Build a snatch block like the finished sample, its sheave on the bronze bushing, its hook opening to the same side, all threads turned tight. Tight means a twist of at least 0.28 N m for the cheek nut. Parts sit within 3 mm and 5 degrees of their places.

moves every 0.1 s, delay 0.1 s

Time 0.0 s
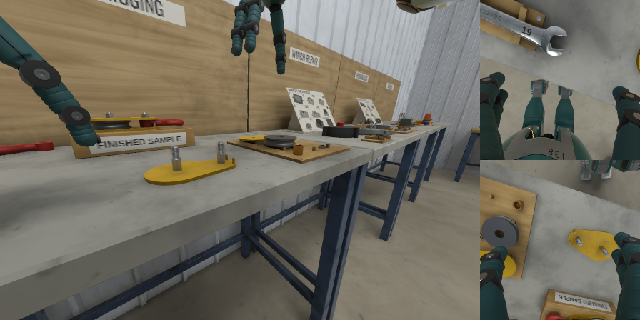C516 R512477331500600500443500418126t500425646i512574647m488574647e582445335 L452506273499600500557500582126t500575645i512426647m488426647e406463217 E445516

hold
R501496500 L500495500
R501487499501500501500e502492499 L501486500501500501500e504485497
R502477498501500502500e503482497 L501476499501500502500e508473493
R502472498e504473495 L501471499e511466491
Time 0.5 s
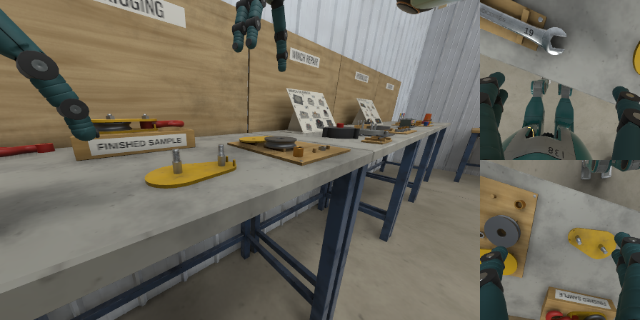C516 R513475331499600501443500418126t500425646i512574647m488574647e583447335 L452504273498600501557500582126t500575645i512426647m488426647e407464216 E445516

R500476499e503470493 L501477500500500500500e511471490
R498482500e504467490 L500483500e511476490
R497491501499500499500e506464487 L499492501499500499500e512481488
R497501502499500498500e504468487 L499502501499500498500e509492492
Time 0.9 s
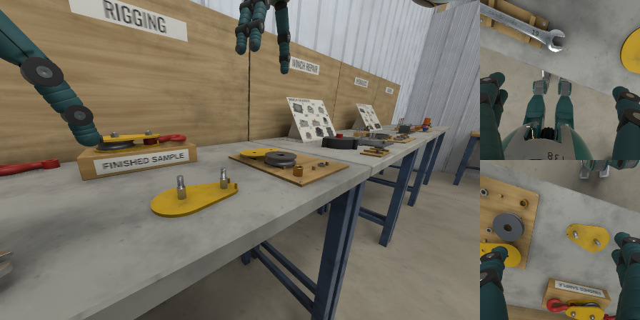C516 R514478330498600501443500418126t500425646i512574647m488574647e585446331 L453506272497600502557500582126t500575645i512426647m488426647e413462212 E445516

Re502484493 L499506500499500498500
hold
R500501501 L500498501
hold
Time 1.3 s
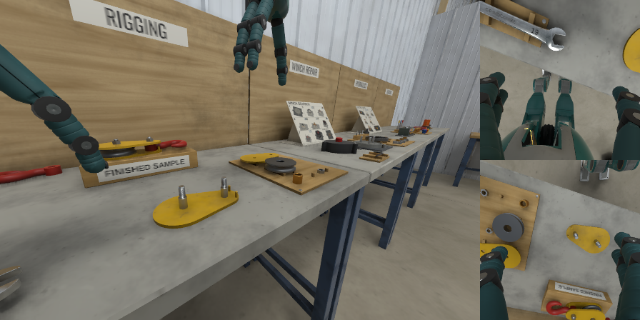C516 R513482330500600500443500418126t500425646i512574647m488574647e586441328 L453512272500600500557500582126t500575645i512426647m488426647e415465210 E445516

E546500
hold
hold
hold
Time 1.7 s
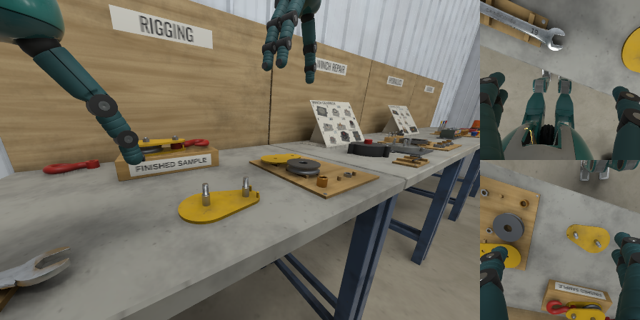C516 R527482328500600501432500426126t500425646i512574647m488574647e599441316 L460511278500600500567500574126t500575645i512426647m488426647e414464222 E453516

L500499500
hold
E502500
E515497
E533494
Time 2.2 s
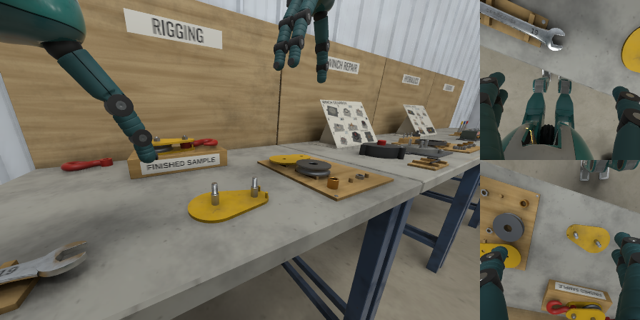C516 R530482327500600501431500428126t500425646i512574647m488574647e601441313 L461511279499600500569500572126t500575645i512426647m488426647e414464224 E454516

E542492
E534494
hold
hold
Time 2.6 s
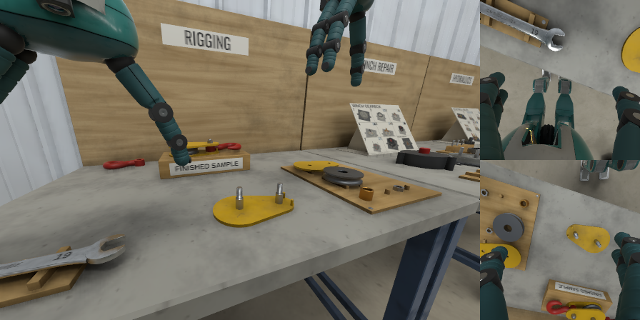C514 R544483322500600500421500439126t500425646i512574647m488574647e613442298 L469512284500600500579500561126t500575645i512426647m488426647e414465237 E462514

hold
hold
hold
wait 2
B502500494
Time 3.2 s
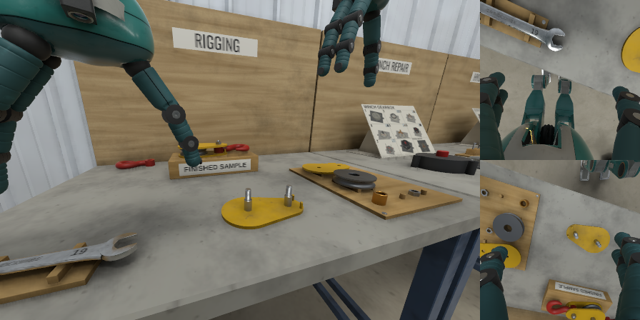C514 R547483321500600501419500441126t500425646i512574647m488574647e615442295 L471512285500600500581500559126t500575645i512426647m488426647e415465239 E464514

B505501484
B509501472
B512501460
B516502449
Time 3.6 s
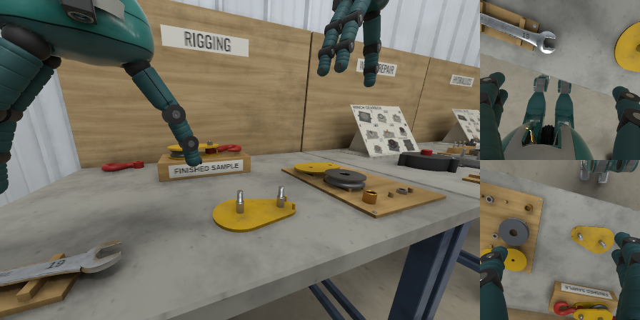C514 R547483321500600501419500441126t500425646i512574647m488574647e615442295 L471512285499600501581500559126t500575645i512426647m488426647e415465239 E464514

B519502440
B521502433
B522502428
B523502425
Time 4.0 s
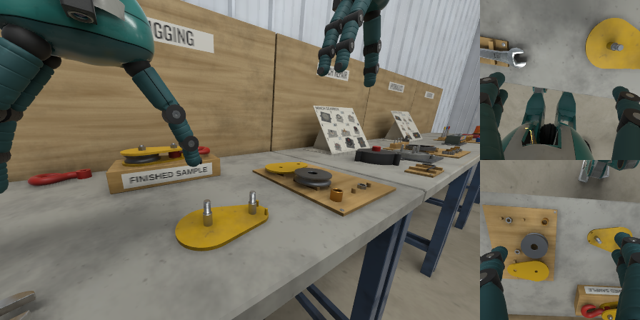C514 R547483321500600501419500441126t500425646i512574647m488574647e613442297 L471512285500600500581500559126t500575645i512426647m488426647e415465235 E464514

B524502424
B523502426
B522502428
B521502433
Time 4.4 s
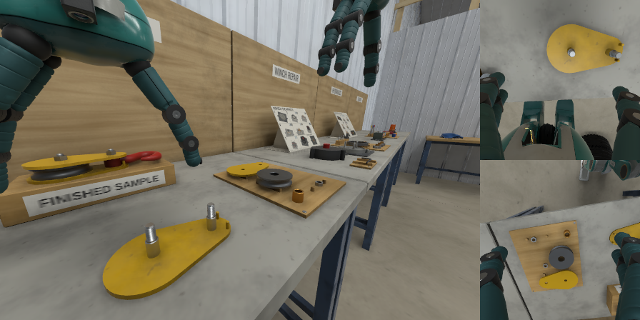C514 R547483321500600501419500441126t500425646i512574647m488574647e613442296 L471512285500600500581500559126t500575645i512426647m488426647e415465235 E464514

B519502441
B515501450
B512501460
B509501471
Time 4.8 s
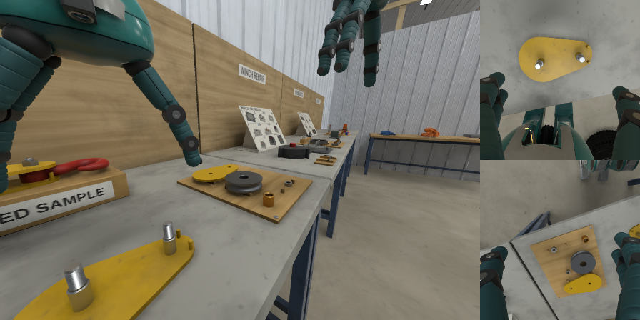C514 R547483321500600500419500441126t500425646i512574647m488574647e614442296 L471512285500600500581500559126t500575645i512426647m488426647e415465237 E464514

B505501484
hold
hold
hold
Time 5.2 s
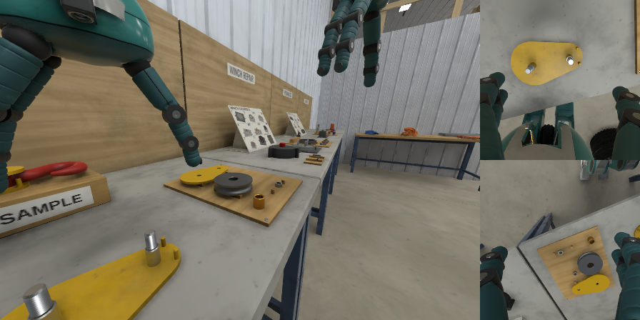C514 R547483321500600501419500441126t500425646i512574647m488574647e615442295 L471512285500600500581500559126t500575645i512426647m488426647e415465239 E464514

hold
hold
hold
E514500
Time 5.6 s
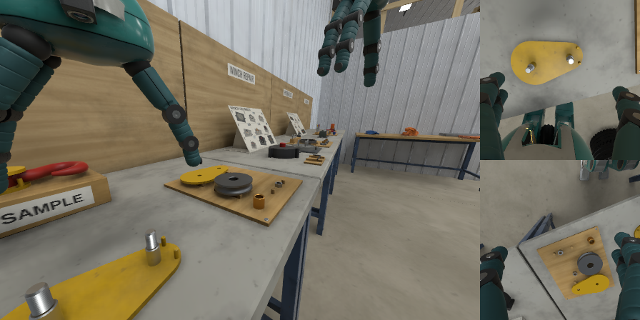C514 R547483321500600501419500441126t500425646i512574647m488574647e615442295 L471512285500600500581500559126t500575645i512426647m488426647e415465239 E464514

E541500
E574500
E602500
E615500
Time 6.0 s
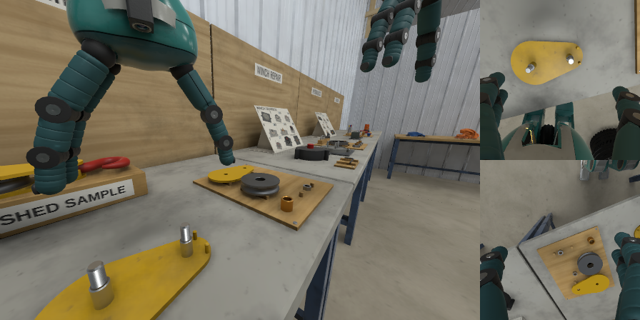C514 R560483314500600501412500453126t500425646i512574647m488574647e623442278 L480512289500600501588500547126t500575645i512426647m488426647e417465251 E472514

E610500
E588500
E553500
hold
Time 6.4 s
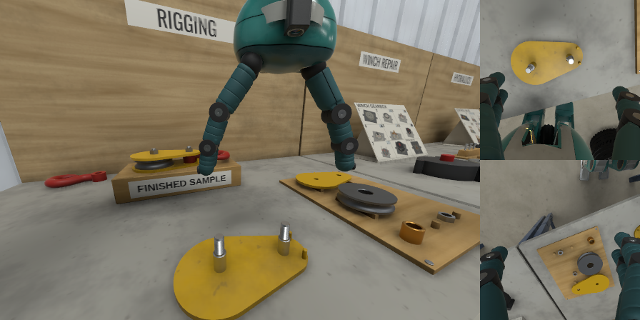C514 R595483275500600500400500501126t500425646i512574647m488574647e633442213 L513512292500600501600500499126t500575645i512426647m488426647e440465289 E501514

hold
hold
hold
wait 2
L489500504501500500500t500495500i500505500m500505500
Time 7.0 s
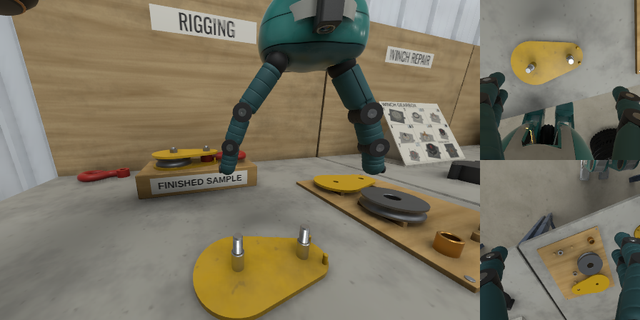C514 R597483270500600500400500507126t500425646i512574647m488574647e632442206 L516512291500600501600500494126t500575645i512426647m488426647e443465292 E504514

L475500509503501500500t500488500i500512500m500512500
L461500516504502499500t500488500i500512500m500512500
L451500520505502499500t500497501i500502501m500502501
L445500521506502500500t500489502i500507502m500507502
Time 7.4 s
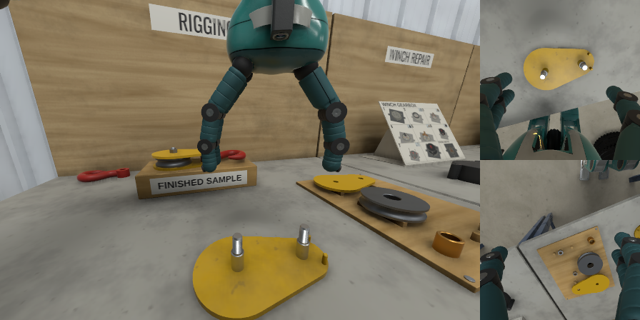C514 R597483270500600500400500507126t500425646i512574647m488574647e632442206 L506512295501600504600500492111t500565646i512436647m488436647e433465291 E504514

L444500521507502500500t500500499i500502500m500502500
L444500521506502499500i500502499m500502499
L445500521506502499500t500503499i500497499m500497499
L445500521506502500500t500489502i500507501m500507501
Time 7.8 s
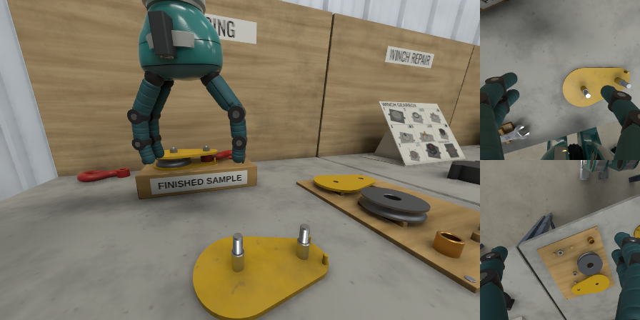C514 R597483270500600500400500507126t500425646i512574647m488574647e632442206 L482512304502599514599499489104t500562646i512440648m488440648e408466285 E504514

L444500522506502500500t500499500i500500499m500500499
L444500522506502499500t500493500i500505500m500505500
L445500521506502499500t500505499i500497499m500497499e460495464
L444500521506501499500t500504499
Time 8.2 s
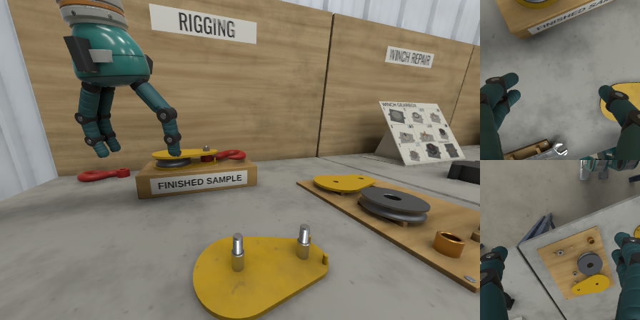C514 R597483270500600500400500507126t500425646i512574647m488574647e633442206 L460512312503598521599500486098t500558647i512442647m488442647e388466271 E504514

L444501522507501499500
L445502523507502499500
L446504525506502499500
L449507528506502499500
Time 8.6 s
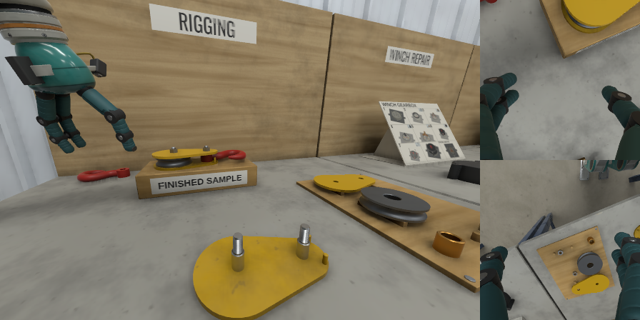C514 R597483270500600500400500507126t500425646i512574647m488574647e633442206 L433512323506595532599500483105t500562646i512440647m488440647e374464256 E504514

L451510531507502499500
L453512533507502499500
L455515535507502499500
L459519538507502498500e501510504
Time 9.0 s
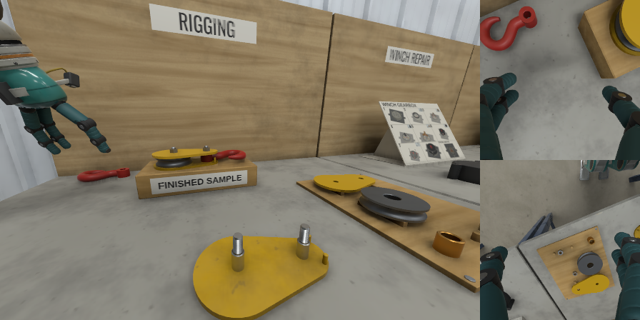C514 R597483270500600500400500507126t500425646i512574647m488574647e633442206 L411516336509591540598500479105t500562646i512440647m488440647e370465248 E504514

L462521541507502498500
L465522542507502499500
L468523540506501499500
L474519533504501499500
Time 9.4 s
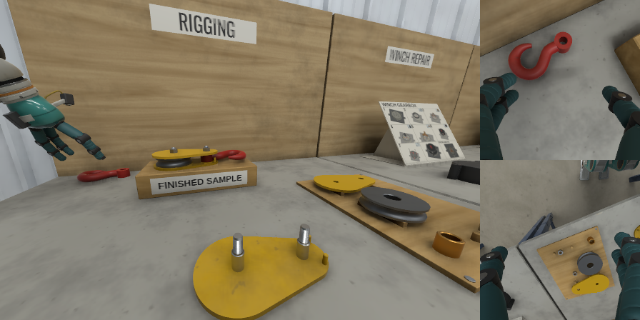C514 R597483270500600500400500507126t500425646i512574647m488574647e633442206 L393524354512587548597500476105t500562646i512440647m488440647e372472253 E504514

L482514524
L491507513
hold
L501500501
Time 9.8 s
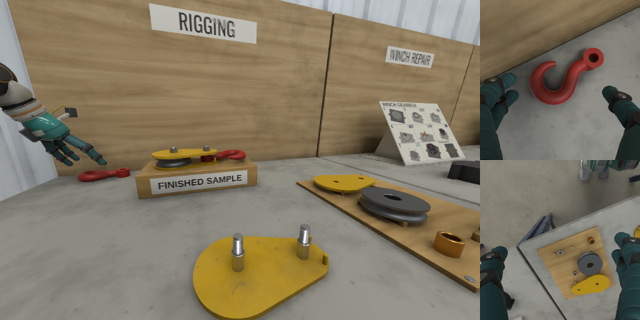C514 R597483270500600500400500507126t500425646i512574647m488574647e633442206 L384530364513585551597500475105t500562646i512440647m488440647e377478260 E504514

hold
hold
L500508506497495500500t500497500i500503500m500503500
L499516511494491501500t500493500
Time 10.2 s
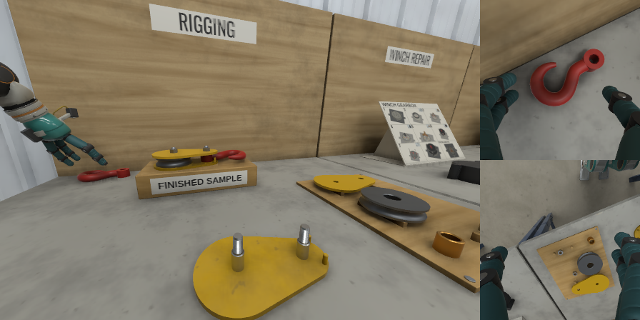C514 R597483270500600500400500507126t500425646i512574647m488574647e632442206 L384530364513585551597500475105t500562646i512440647m488440647e377478261 E504514

L500519511494492501500t500497500
L500518507496494501500t500494501i500503501m500503501
L500517504t500488501i500509501m500509501
L500515502t500499500i500502500m500502500
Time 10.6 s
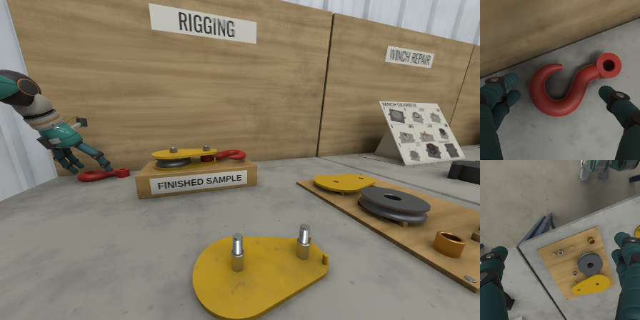C514 R597483270500600500400500507126t500425646i512574647m488574647e632442206 L384538368507589545599499486097t500557646i512443647m488443647e384481268 E504514

L500510500t500505499i500498499m500498499
hold
Lm500495499
L499503500t500496500i500504500m500503500
